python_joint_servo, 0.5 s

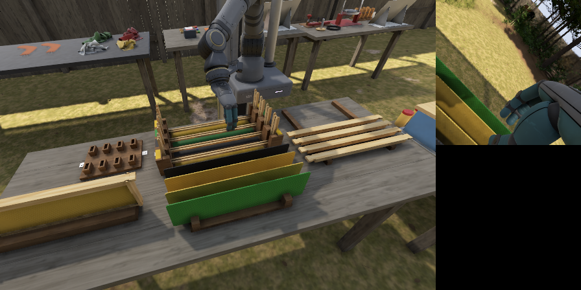R joints 21 27 -21 89 57 41 -73, 539 -252 267, 12 0 -99, 99 0 12, 25, tips 13 21 105, 18 58 105, 4 58 105. Torso joints 577. Base. Camera 971 -385 613, -71 16 -69, 25 97 -3
arm.servo_j([0.366, 0.470, -0.361, 1.555, 0.990, 0.717, -1.272])
arm.gripper.move(0.025)
arm.move_thumb(0.013, 0.021, 0.105)
arm.move_index(0.018, 0.058, 0.105)
arm.move_middle(0.004, 0.058, 0.105)
torso.move(0.577)
base.move(0.000, 0.000, 0.000)

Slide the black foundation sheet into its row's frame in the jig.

arm.servo_j([0.472, 0.611, -0.216, 1.641, 1.233, 0.563, -1.587])
arm.gripper.move(0.024)
arm.move_thumb(0.013, 0.020, 0.104)
arm.move_middle(0.004, 0.057, 0.105)
